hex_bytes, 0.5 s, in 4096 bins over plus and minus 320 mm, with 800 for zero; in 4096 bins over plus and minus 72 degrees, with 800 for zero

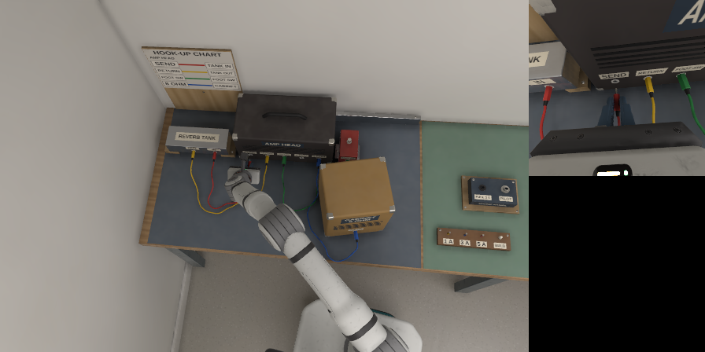R -208 1551 625, 6 75 66, 99 1 -11, 11. Base. Camera 1609, -9 93 35, 100 10 0

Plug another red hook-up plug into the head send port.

83C805834800800800FFF800800800
